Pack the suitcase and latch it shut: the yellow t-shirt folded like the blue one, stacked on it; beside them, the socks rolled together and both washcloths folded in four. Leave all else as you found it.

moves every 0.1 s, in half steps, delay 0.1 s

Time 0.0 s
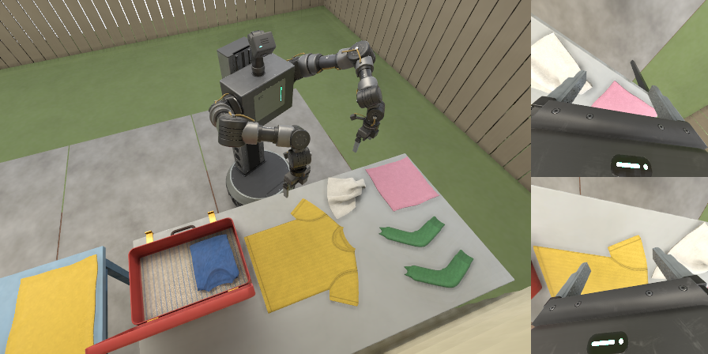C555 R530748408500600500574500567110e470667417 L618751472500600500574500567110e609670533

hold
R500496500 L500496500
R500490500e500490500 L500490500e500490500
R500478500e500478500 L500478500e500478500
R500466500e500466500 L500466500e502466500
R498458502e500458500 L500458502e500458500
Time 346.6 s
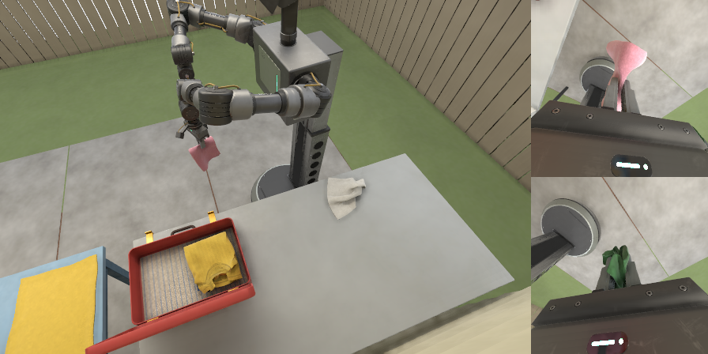C555 R400732522500600500401500512017e391637576 L419722446500600500432500573008e453629401

B576500500
B576500500
B577500501
B577500501
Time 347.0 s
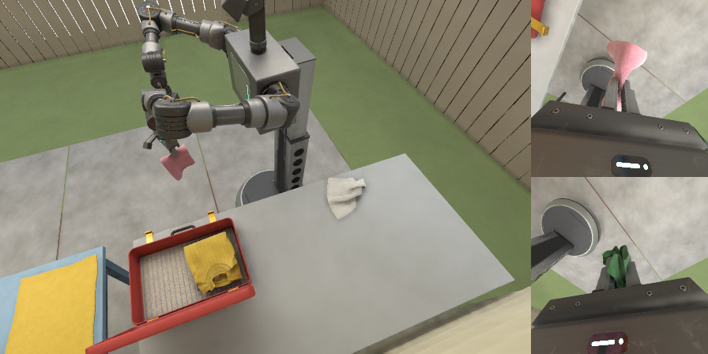C555 R371732510500600500401500512017e361637563 L390722434500600500432500573008e423629389

B576500500
B575500500
B575500500
B573500500
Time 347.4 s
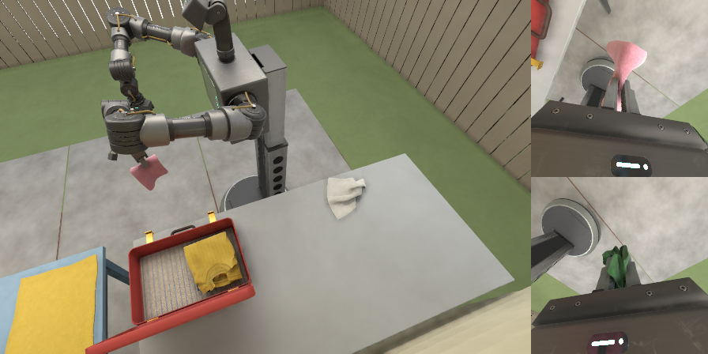C555 R341732497500600500401500512017e332637550 L361722421500600500432500573008e394629376

B571500500
B570500500
B568500500
B566500500
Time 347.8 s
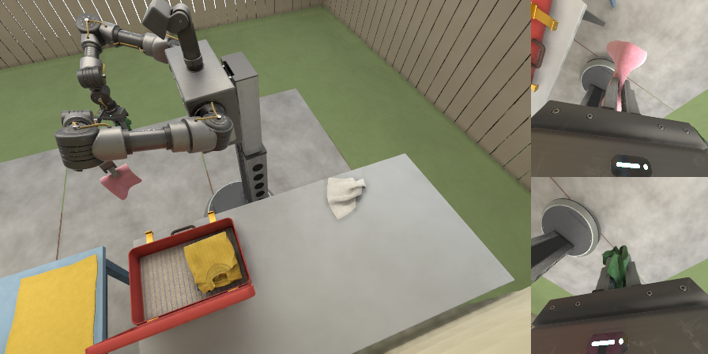C555 R317732486500600500401500512017e312637541 L337722411500600500432500573008e374629367

B562500500
B559500500
B556500500
B552500500
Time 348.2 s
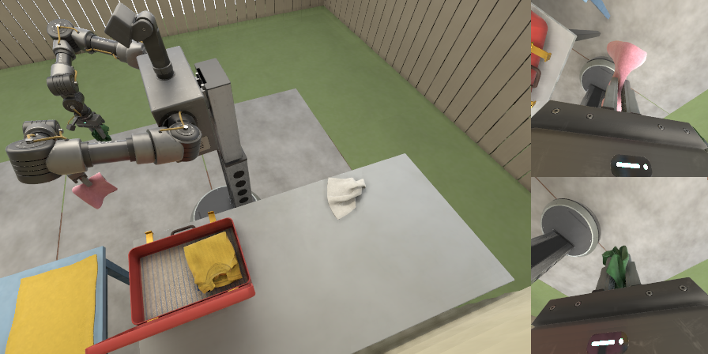C555 R293732476500600500401500512017e287637531 L312722400500600500432500573008e350629357

B548500500
B544500500
B540500500
B536500500
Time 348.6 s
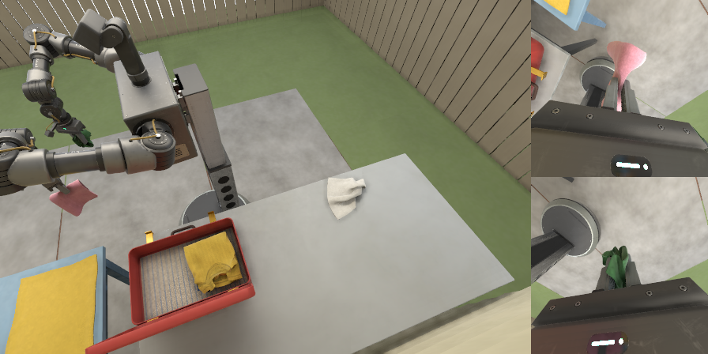C555 R274732468500600500401500512017e269637523 L293722392500600500432500573008e331629349

B531500500
B527500500
B522500500
B517500500
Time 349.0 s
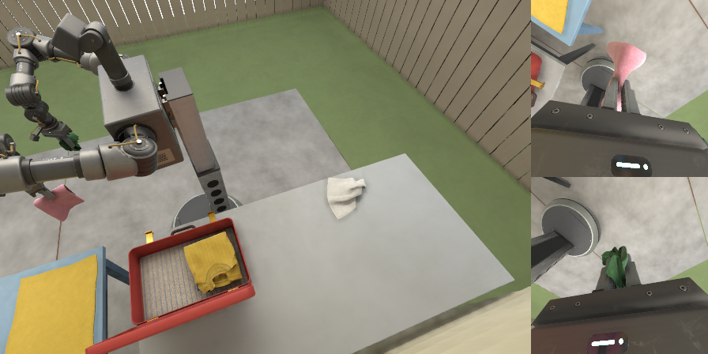C555 R262732462500600500401500512017e256637517 L281722386500600500432500573008e318629343

B511500500
B506500500
B502500501
B500500507
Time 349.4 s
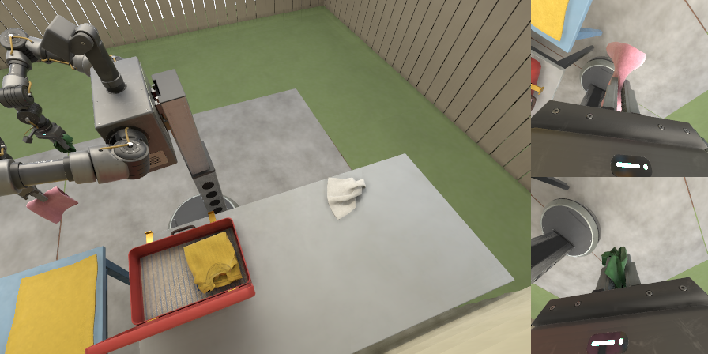C555 R257732460500600500401500512017e251637515 L276722384500600500432500573008e313629341

B500500515
B500500525
R499500496 L501500496500500500500 B500500534
B500500543
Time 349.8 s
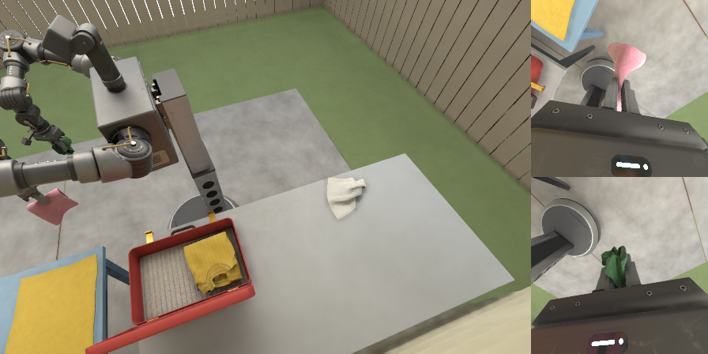C555 R256732454500600499400500507017e247637506 L279722379500600500428500570008e321629337

B500500551
B500500558
L502500498 B500500565
R500500498500498500500 L502500498500498500500 B500500570
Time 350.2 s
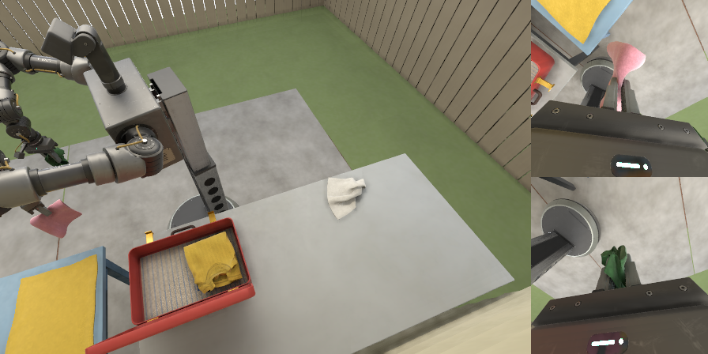C555 R257732434500600500400500491017e239637483 L291722364500600500419500558008e340629328

B500500575
B500500580
R502498498 L502498498 B500500583
B500500584
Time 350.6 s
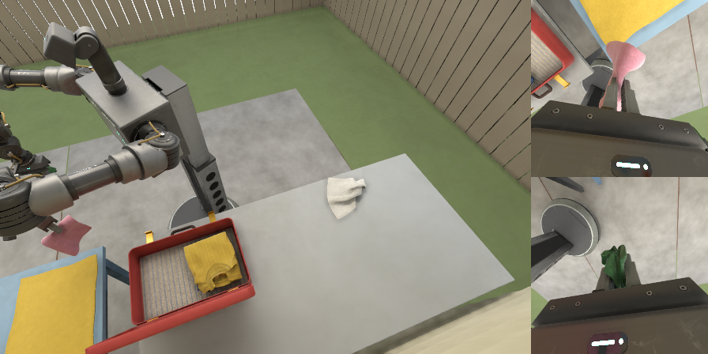C555 R262732410500600500404500472017e236637458 L309722347500600500409500541008e360629322

L502498500500498500500 B500500584
B500500586
B500500585
B500500583
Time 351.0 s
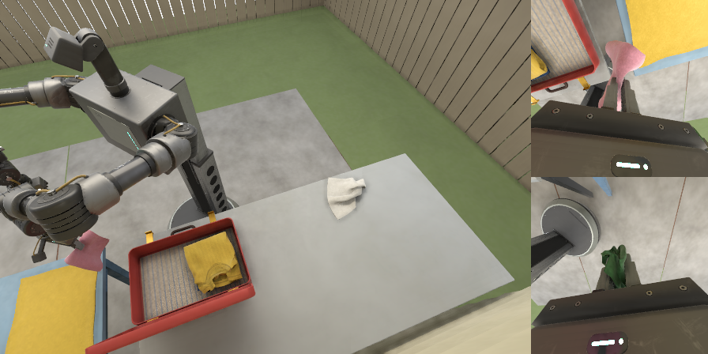C555 R277732377500600500416500446016e240637412 L340722331500600500401500514008e400629321

L502500500 B500500579
B500500575
B500500570
B500500564
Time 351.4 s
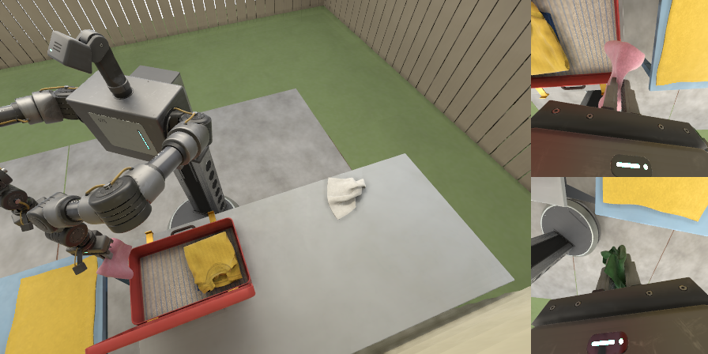C555 R294732357500600500428500431016e248637388 L365722324500600500400500494008e421629325

R499500504 L498500502 B500500557
B500500549
R498500502 B500500542
B500500533
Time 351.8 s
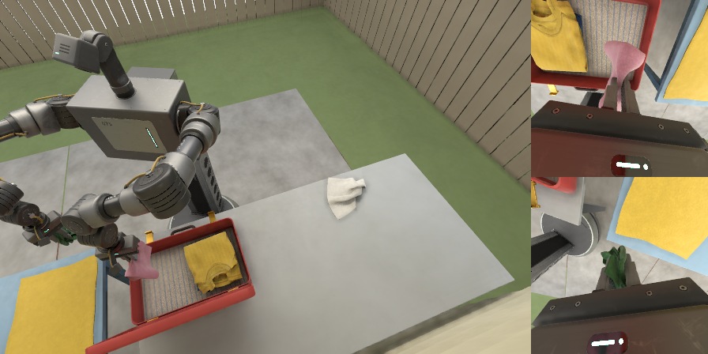C555 R311732344500600500441500419016e260637366 L386722323500600500403500477008e442629333

R498500502 L498498500 B500500524
B500500514
L496498501
R498500502
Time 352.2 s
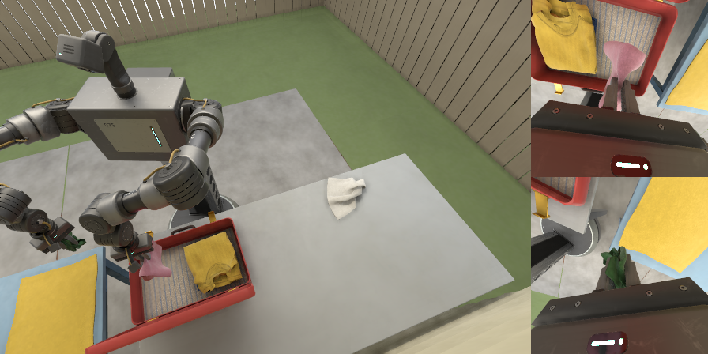C555 R319732338500600500447500415016e267637357 L396722323500600500405500470008e450629338

hold
hold
R500498500
hold
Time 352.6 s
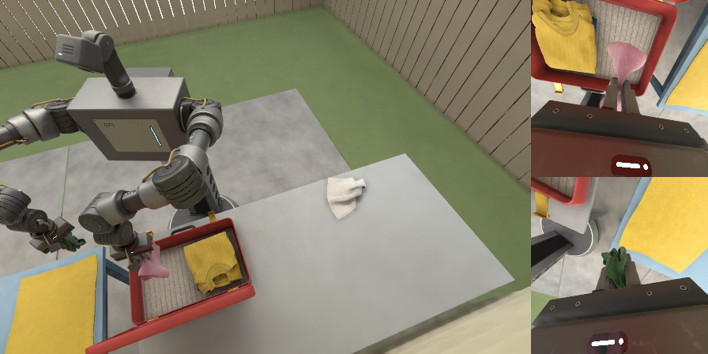C555 R318732338500600500447500415016e266637357 L395722323500600500405500470008e450629338

hold
hold
hold
hold
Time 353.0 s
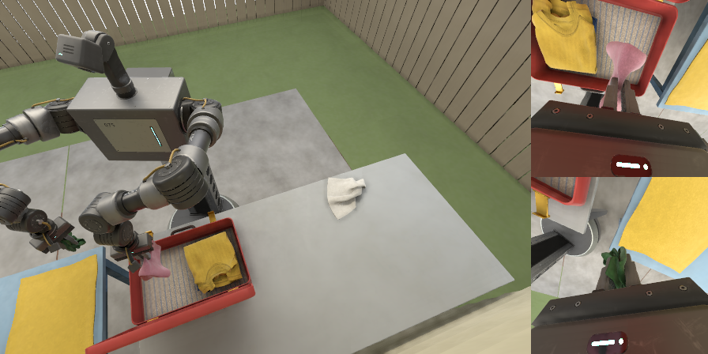C555 R318732338500600500447500415016e266637357 L395722323500600500405500470008e450629338

hold
hold
hold
hold
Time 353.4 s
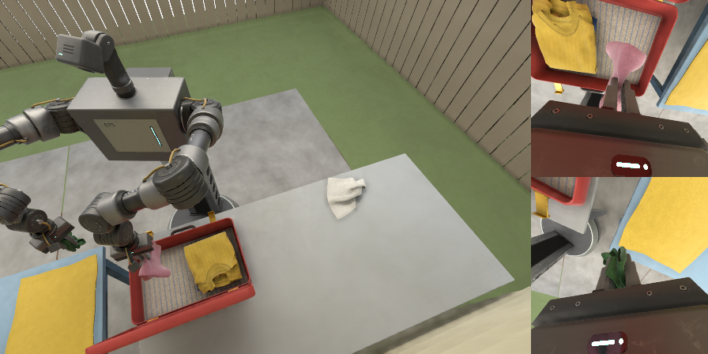C555 R318732338500600500447500415016e266637357 L395722323500600500405500470008e450629338

hold
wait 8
L493500495
L482500486498498502500
L472502476495498503500
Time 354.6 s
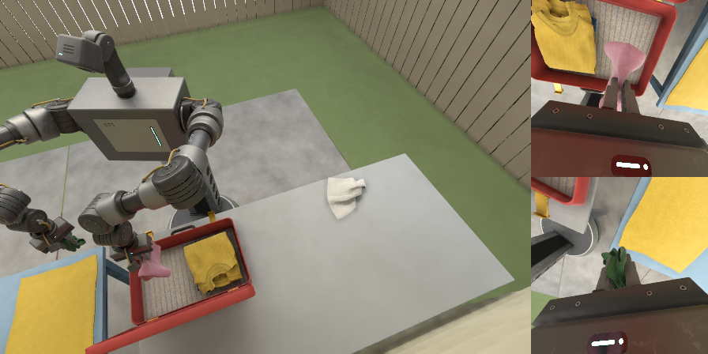C555 R318732338500600500447500415016e266637357 L394722322500600500405500470008e448630338

L462502466493498503500
L455504459493498503500
L447506456491498504500
L447510456491498506500
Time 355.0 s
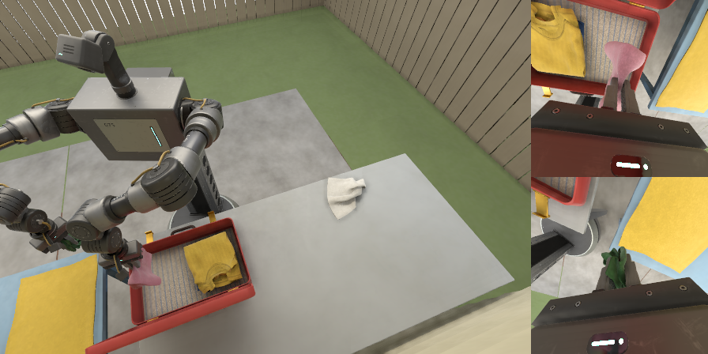C555 R318732338500600500447500415016e266637357 L385723314498600495405497469008e440632338

L447512456491500506500
L447514456491500504500
L447514458491498504500
L445516459491498506500
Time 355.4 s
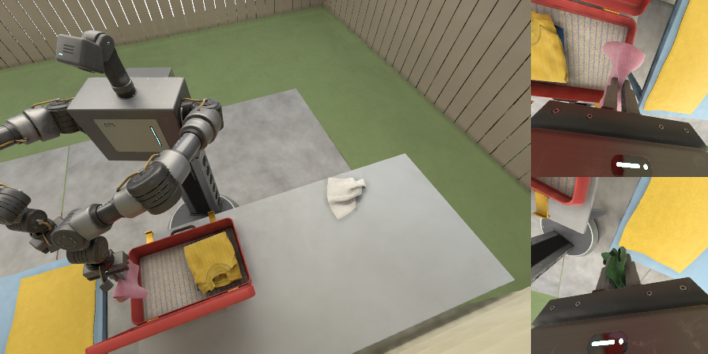C555 R318732338500600500447500415016e266637357 L375725306495599491405493470008e432635338

L443518459491498506500
L439520456493500507500
L437526456495500507500
L441532458495500507500
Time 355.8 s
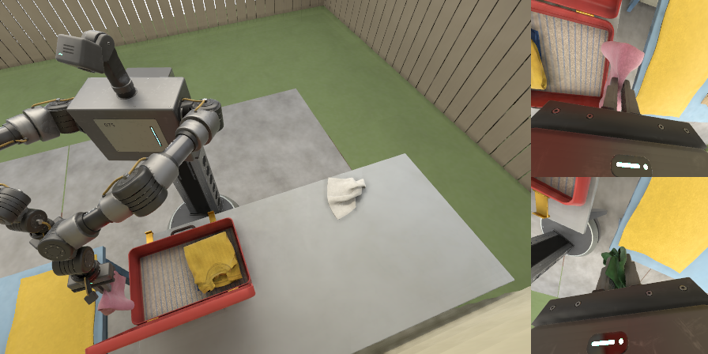C555 R318732338500600500447500415016e266637357 L362730297491599486406487470008e417643340

L449538466495500507500
L468542476495500507500
L485546483497500507500
L498552491499500508500
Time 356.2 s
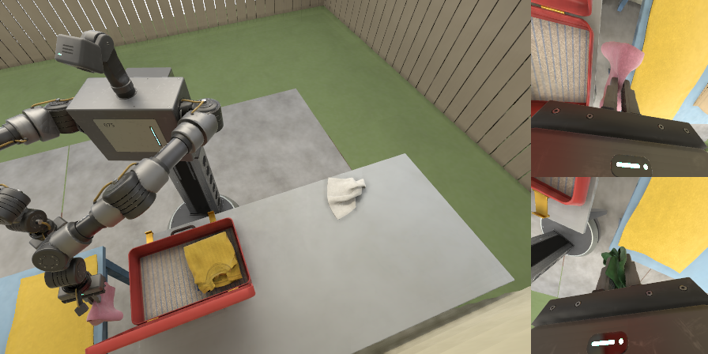C555 R318732338500600500447500415016e266637357 L355737292488598484406484470008e409650342

L501552496
L500544498499500506500
L498532500
L500516500
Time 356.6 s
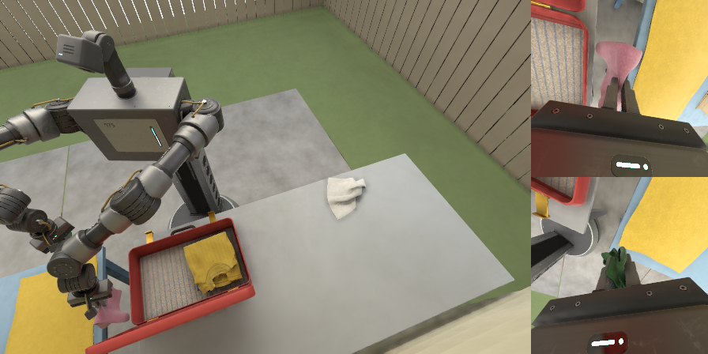C555 R318732338500600500447500415016e266637357 L355747291484597483407480470008e410659342

L500504500500500502500
hold
L502500500
hold
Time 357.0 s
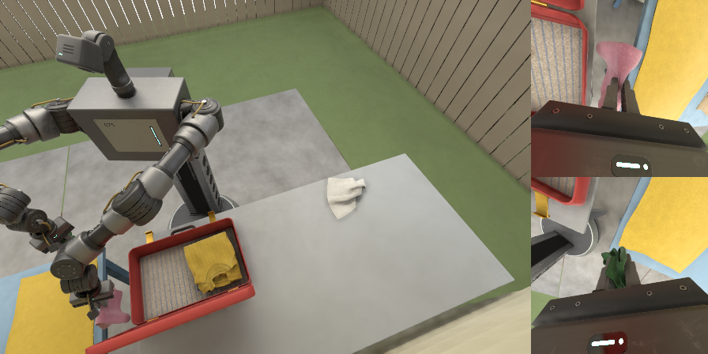C555 R318732338500600500447500415016e266637357 L355748291484597483407480471008e410659341

hold
hold
L500500502500502502500
L502502500
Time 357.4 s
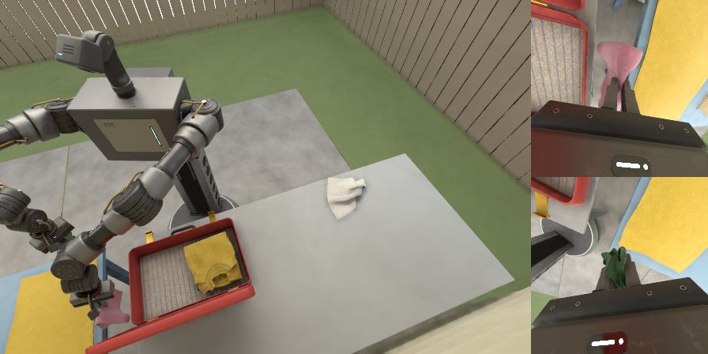C555 R318732338500600500447500415016e266637357 L355748291484597483407479471008e410659341

L508504501
L516510503501500504500
L522512504
L525516507501500506500
